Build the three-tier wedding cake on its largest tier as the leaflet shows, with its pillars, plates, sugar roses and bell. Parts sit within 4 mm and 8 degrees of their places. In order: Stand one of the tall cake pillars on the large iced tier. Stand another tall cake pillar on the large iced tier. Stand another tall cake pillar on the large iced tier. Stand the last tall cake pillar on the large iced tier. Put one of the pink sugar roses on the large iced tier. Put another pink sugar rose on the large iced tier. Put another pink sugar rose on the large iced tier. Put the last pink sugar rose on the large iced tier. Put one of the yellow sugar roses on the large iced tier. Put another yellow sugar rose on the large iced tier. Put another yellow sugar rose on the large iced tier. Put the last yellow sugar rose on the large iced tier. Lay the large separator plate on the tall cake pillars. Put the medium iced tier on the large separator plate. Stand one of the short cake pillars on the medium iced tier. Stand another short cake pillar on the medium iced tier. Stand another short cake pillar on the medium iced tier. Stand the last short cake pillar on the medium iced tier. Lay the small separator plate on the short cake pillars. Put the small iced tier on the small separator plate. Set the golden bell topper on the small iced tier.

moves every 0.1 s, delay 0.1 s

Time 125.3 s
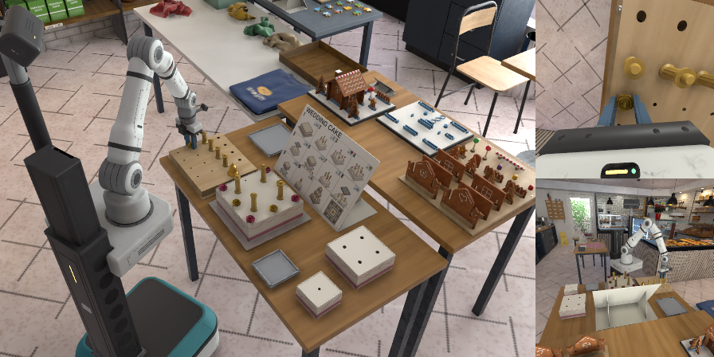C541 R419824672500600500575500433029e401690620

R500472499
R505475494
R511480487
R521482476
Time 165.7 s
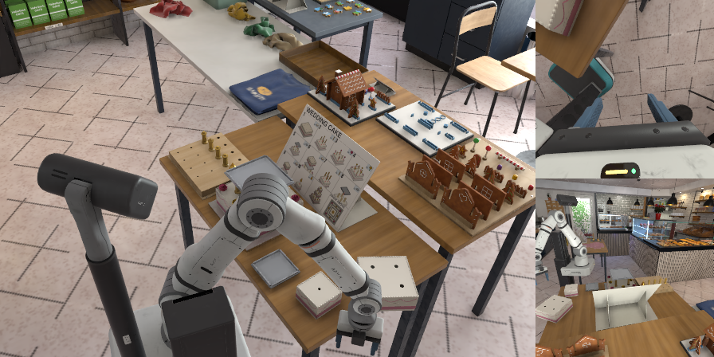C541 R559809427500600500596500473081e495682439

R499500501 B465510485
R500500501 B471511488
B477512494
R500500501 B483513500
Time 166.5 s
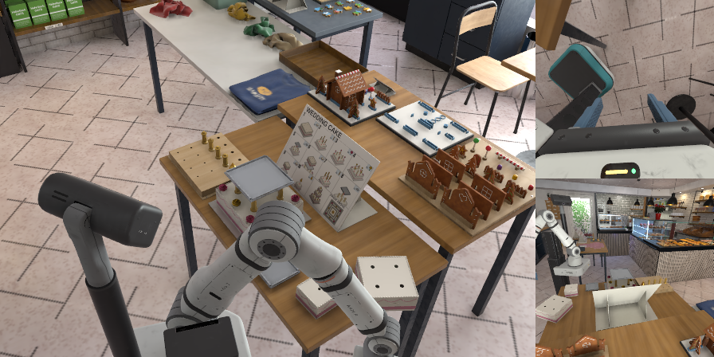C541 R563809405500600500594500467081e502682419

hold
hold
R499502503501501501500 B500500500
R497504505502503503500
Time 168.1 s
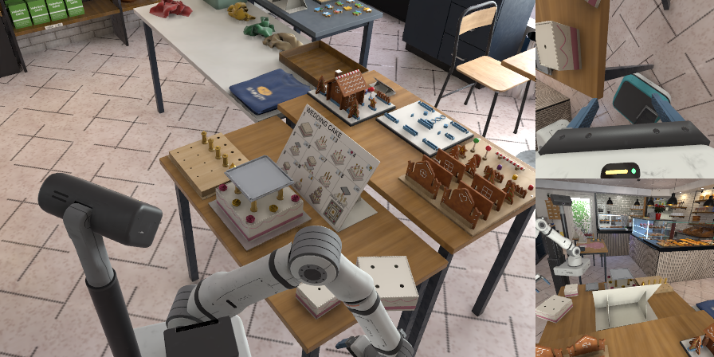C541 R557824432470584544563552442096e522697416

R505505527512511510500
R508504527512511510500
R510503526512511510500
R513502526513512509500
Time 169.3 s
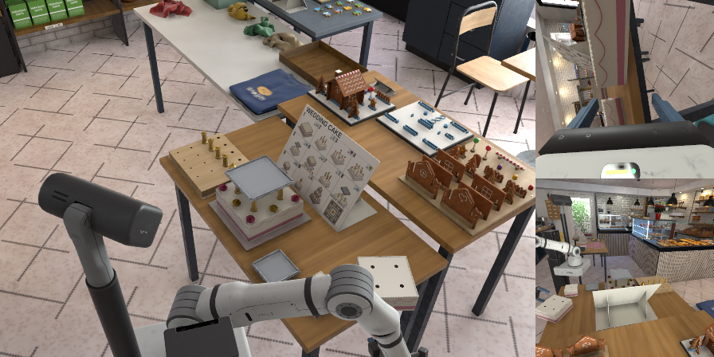C541 R576826462479532593510595470096e542725415

R529498514516511505500
R530498512516510505500
R526498509514508503500
R521499507511507501500
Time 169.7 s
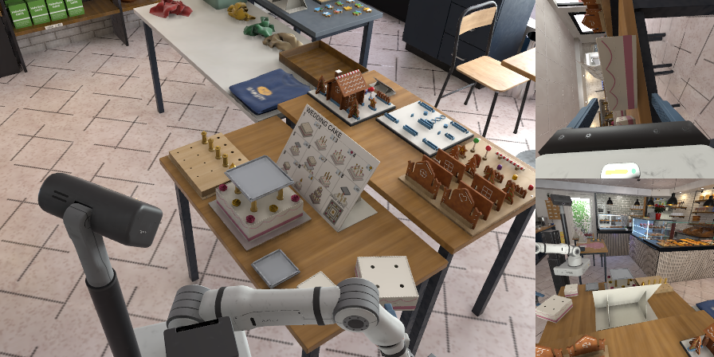C541 R589825467491509599501600491096e547738415

R513500509507505501500
R505500512
R501500510
R500500506
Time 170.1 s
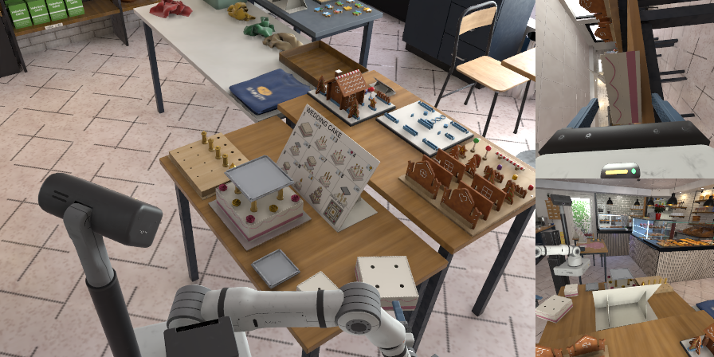C541 R593825471496500600500600500096e549744417

hold
hold
hold
R500500507
R501500514
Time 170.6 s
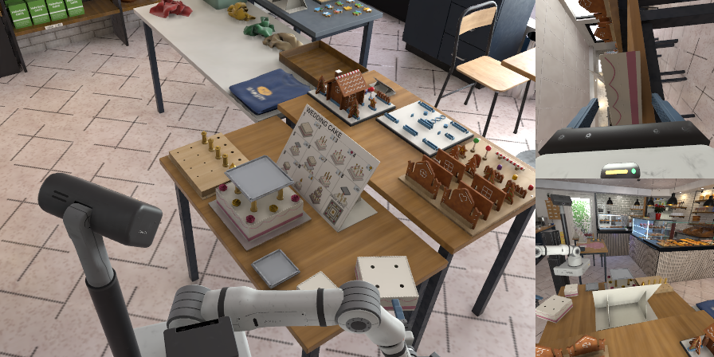C541 R593825472497500600500600500096e550744418

R500500523
R499500526
R499500524
R499500518
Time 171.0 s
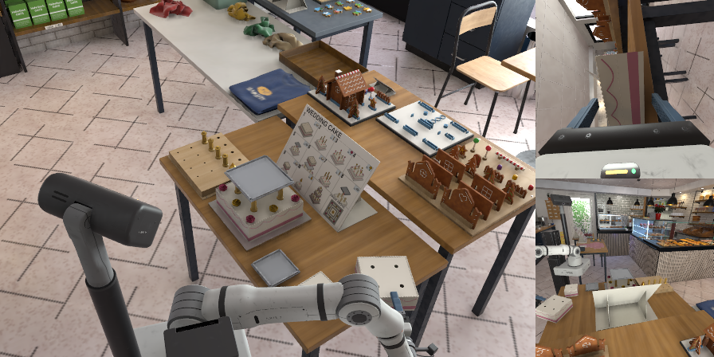C541 R593825480497500600500600500096e550744424

R500500509
hold
R500500500
R500500500500500500460
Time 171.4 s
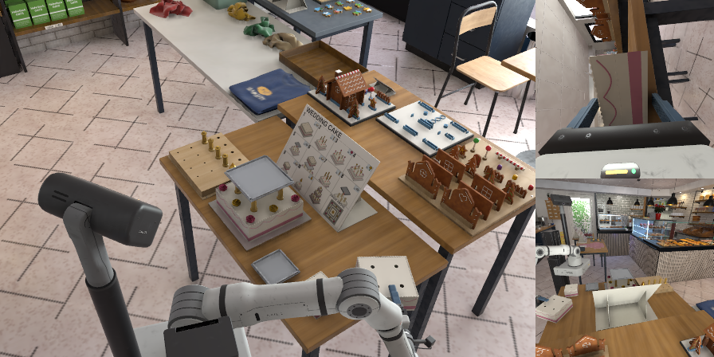C541 R593825485497500600500600500096e550744427

R500499500500500500460
R500499500500500500460
hold
R500500500500500500460
R500500500500500500460
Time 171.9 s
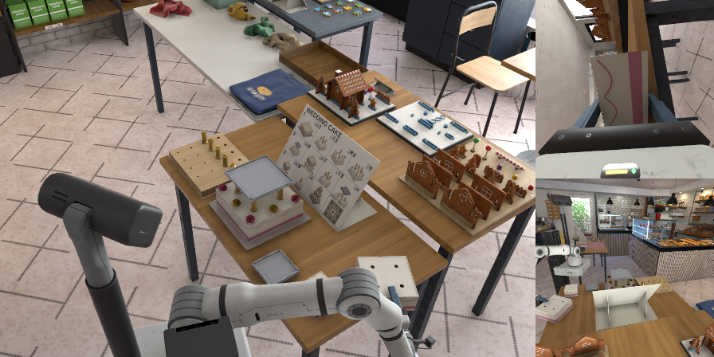C541 R593825485497500600500600500077e550743427

R500500500500500500460
R500500500500500500490
R500499500500500500490
R499494501500500500490
R498486502500499500500
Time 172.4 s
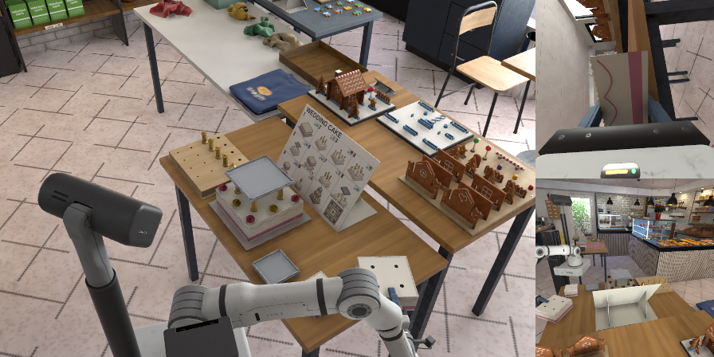C541 R593825485497500600500600500070e550743427

R491474508501498500500
R482466516502496500500
R473463524502496500500
R468464528501496500500
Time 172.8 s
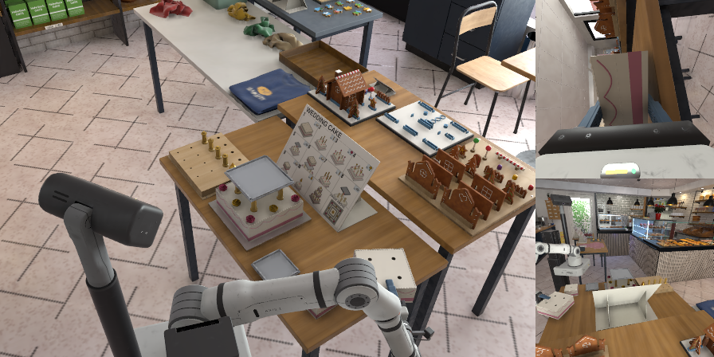C541 R590816488494501600500600499070e547734429

R464467531501494500500
R463470532502490500500
R462473532502487500500
R461473533501485500500
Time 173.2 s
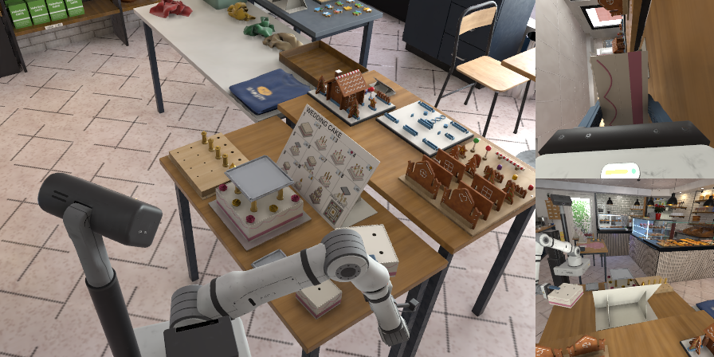C541 R575803501485501599500600499070e541720438

R459474533501485500500
R460474533501487500500
R460475533502488500500
R460475533502489500500
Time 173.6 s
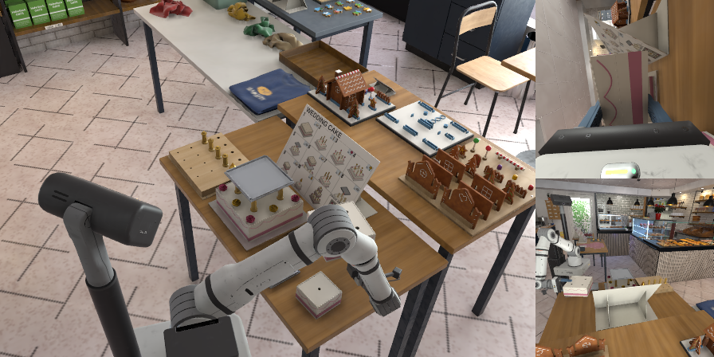C541 R559793515465501594500600499070e533711449

R460477534501490501500
R461477534501490501500
R461477534501491501500
R461477534501493500500
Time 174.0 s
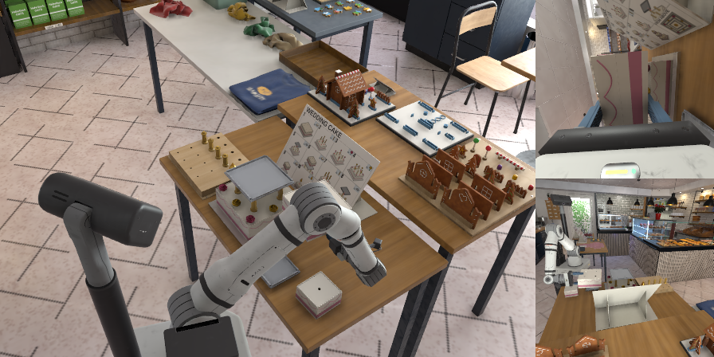C541 R542783529451501587500600499070e524704459

R462478534501496500500
R462478534
R462479535
R462480535
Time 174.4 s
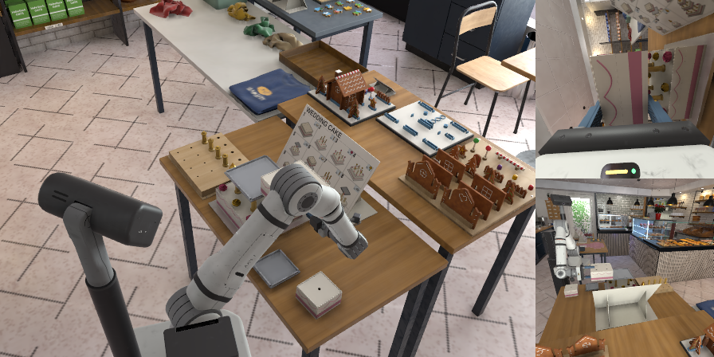C541 R526774544446501584501600499070e513697467

R462482535
R464485534
R470492528
R478501521
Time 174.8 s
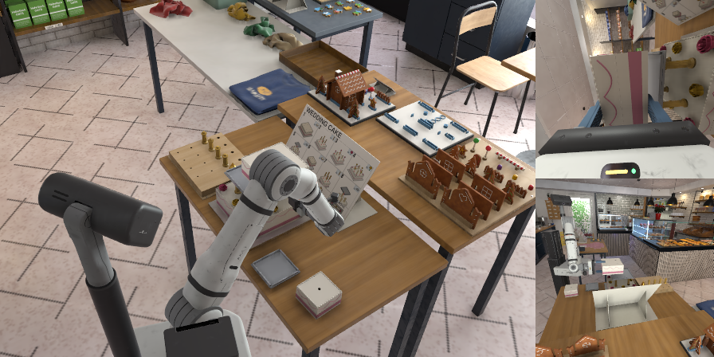C541 R510767559446501584501600499070e501691473

R489511511
R497516504
R501513500
R501506499
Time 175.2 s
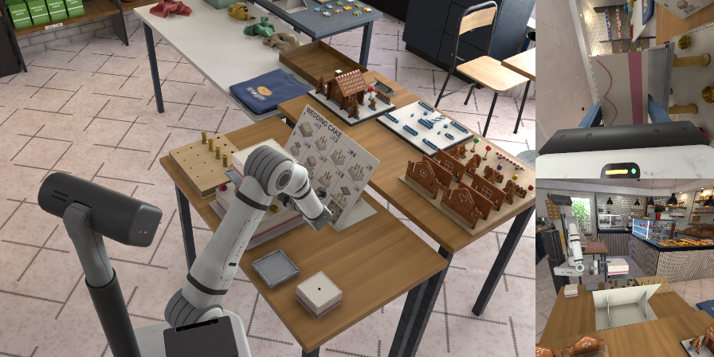C541 R504771565445501584501600499070e499693478

hold
R500500499501500501500
hold
R500499500
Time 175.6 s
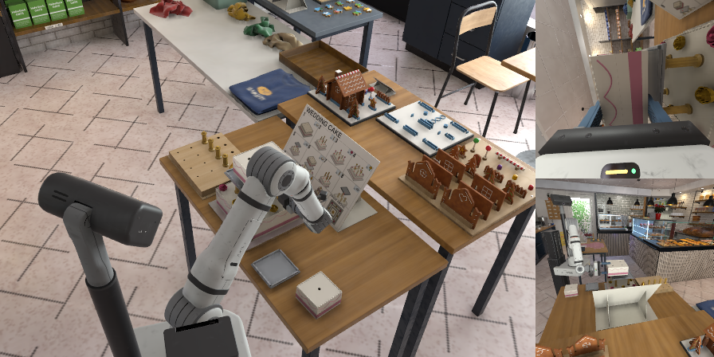C541 R504773565445501584500600500070e500694479

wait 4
R500498499
hold
hold
hold
R500502499500500500500
R500506499499500499500
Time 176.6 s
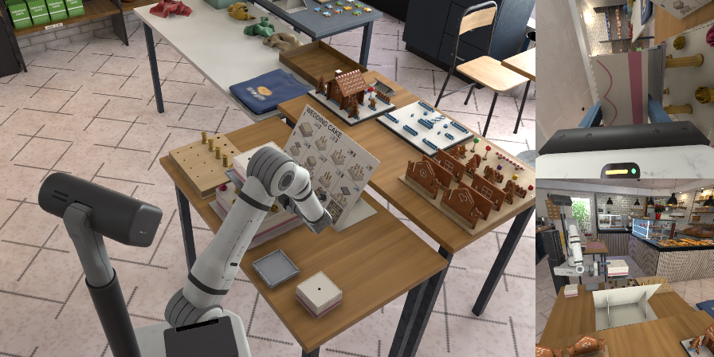C541 R504772565445501584500600500070e500694479

R500510499
R500510499500500500500
R500509499
R500507499500500500500
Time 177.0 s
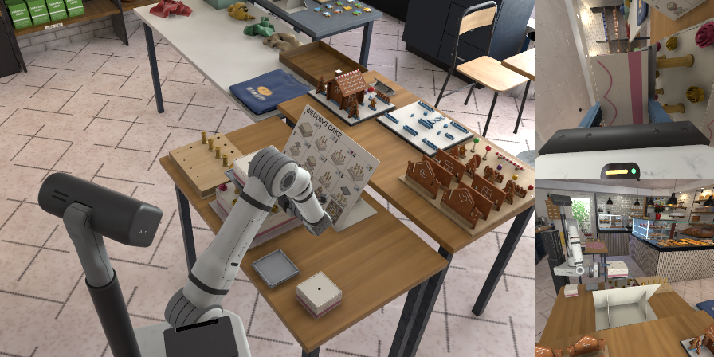C541 R504776565446503584502600497070e502696480

hold
hold
hold
R500500500500500500516
hold
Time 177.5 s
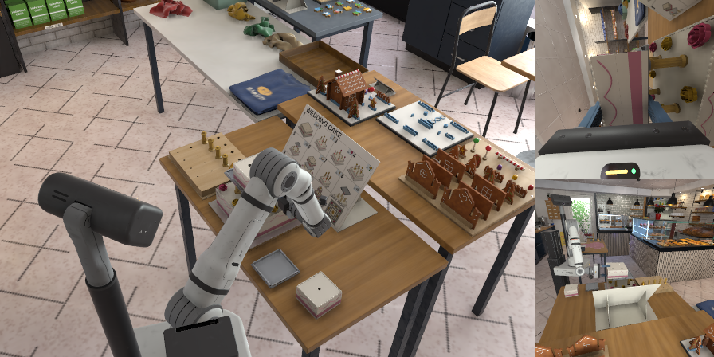C541 R504779565446504584502600497070e502697480

hold
hold
hold
hold
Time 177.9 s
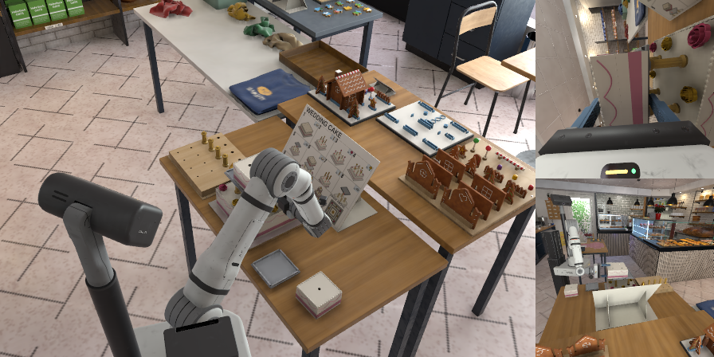C541 R504779565446504584502600497086e502697480

R501499497
R504499493501500500500
R508498487
R511498483502500501500
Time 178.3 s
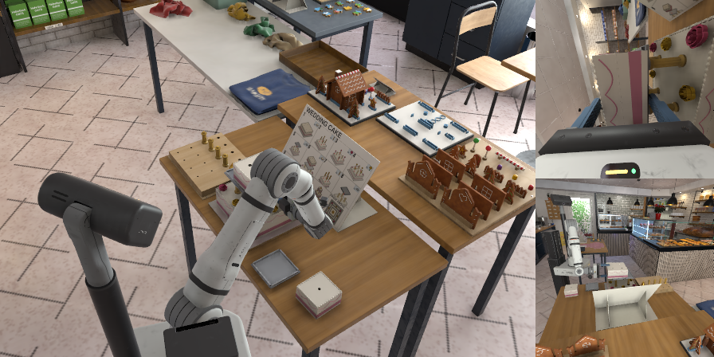C541 R505778563446503584502600497086e503697480

R511492484502500502500
R506485489502500502500
R500483497
R495488505
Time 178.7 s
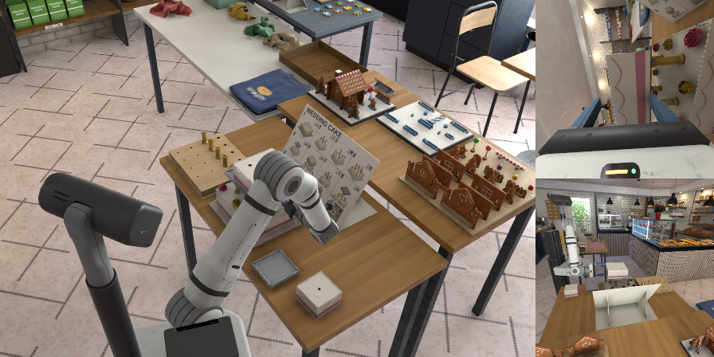C541 R509774557446500584500600500086e505695476

R493495511
R492499514
R491500514
R491500513
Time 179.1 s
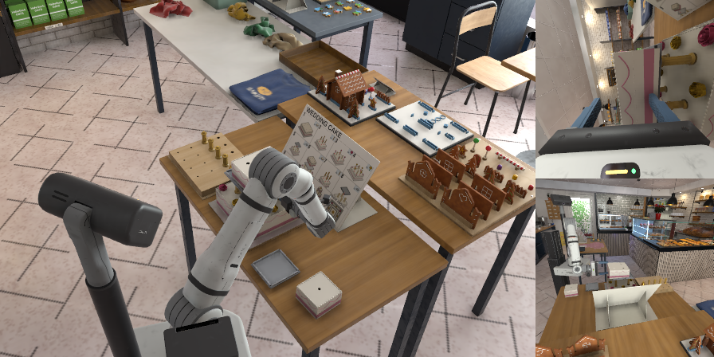C541 R506772561446500584500600500086e502694476

R493500510
R496500506
R498500503
hold
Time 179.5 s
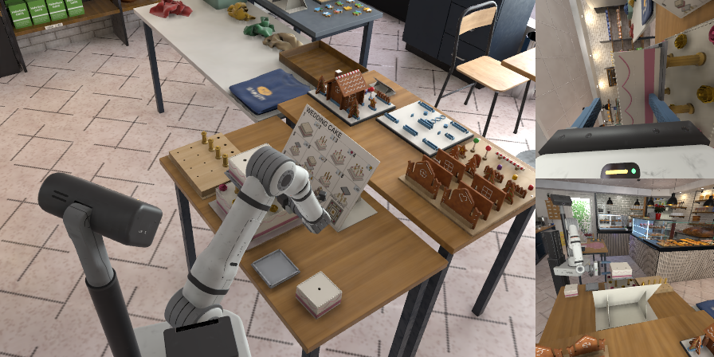C541 R503772565446500584500600500086e500694479

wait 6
R499501502
R497502504
R496502506
R496502506
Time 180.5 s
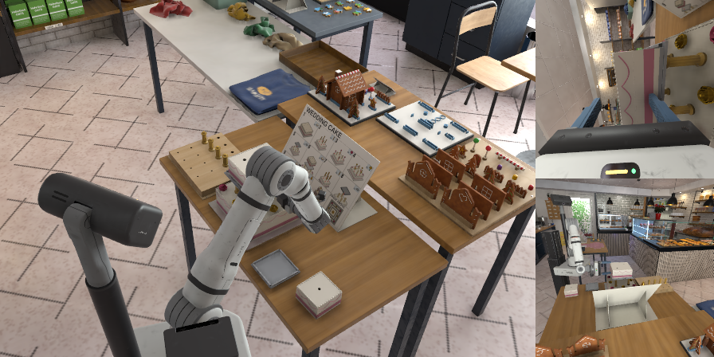C541 R503773566446500584500600500086e500695480

hold
hold
R502499498
R503499496
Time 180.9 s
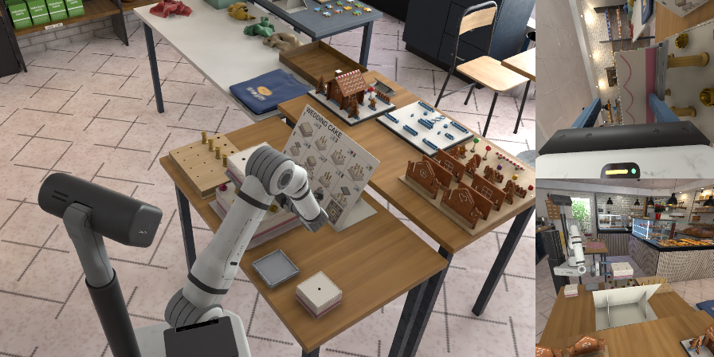C541 R502773567446500584500600500086e500695481

R503500496
R502500497
R501500498
hold
